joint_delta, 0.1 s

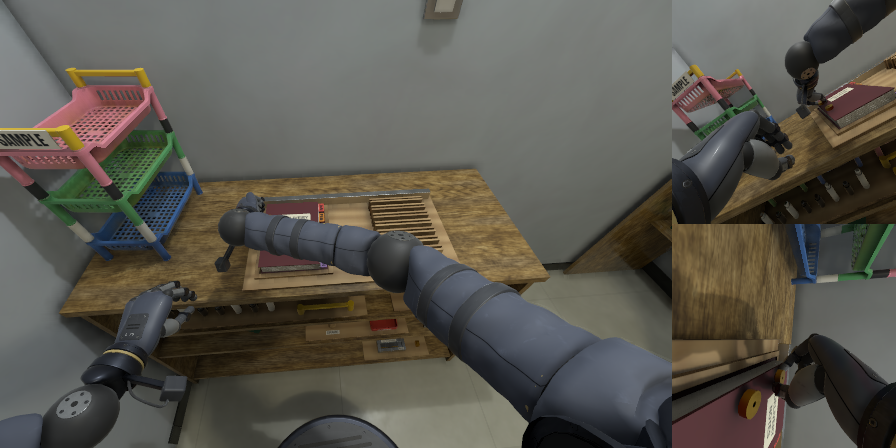R joints 62 -12 -83 52 6 -66 23, 660 109 58, 46 -52 -72, 75 66 0, 9, tips 15 30 124, 15 63 125, 7 45 63, -10 43 56, -22 42 51. L joints -7 78 -45 140 -42 -52 107, 406 248 102, 55 -14 -82, -83 4 -56, 8, tips 15 -35 124, 21 -58 126, 4 -58 125, -12 -59 122, -28 -61 109. Torso joints 704. Base. Head -8 48. Camera 128 -9 613, 66 -9 -75, -13 -99 0

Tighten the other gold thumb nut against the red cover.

R500490503486495488509491t500499500i502500500m500500500r501499500l501499501 L501498500500501500497500t500500500i500501499m500500500r500499500l500500500 B500500500 E500499
